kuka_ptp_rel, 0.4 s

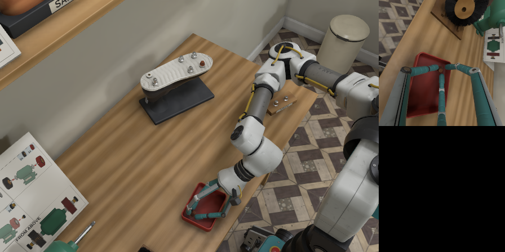R joints 75 24 -92 132 -142 67 -68, 352 173 26, 33 58 -74, 94 -9 34, 21, tips 0 -17 199, 15 8 200, -15 8 199. Torso joints 296. Base. Camera 113 537 1071, 35 -47 -81, -78 -63 3

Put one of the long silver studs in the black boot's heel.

PTP_REL {A1 5.03, A2 3.73, A3 3.80, A4 1.73, A5 8.35, A6 -0.64, A7 -2.46}
GRIP(28.8)
SET_thumb({thumb_x 0.0, thumb_y -3.0, thumb_z 0.0})
SET_index({index_x 3.0, index_y 1.0, index_z 0.0})
SET_middle({middle_x -3.8, middle_y 2.9, middle_z 0.0})
